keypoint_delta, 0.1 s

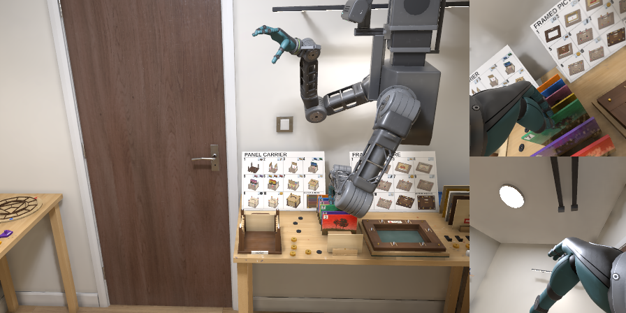R 114 158 1579, -70 34 -63, -48 -88 5, 96, tips 15 -12 123, 21 106 124, 4 106 125, -13 107 122. L 440 868 1682, -1 100 1, -7 1 -100, 1, tips 15 -39 125, 21 -55 125, 4 -55 125, -13 -54 122. Base. Camera 992, -1 35 94, 100 3 0

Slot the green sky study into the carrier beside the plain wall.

R500500500t500500500 L483474501500500505500500496t500494499i500502500m500501500r501501500 B500500500
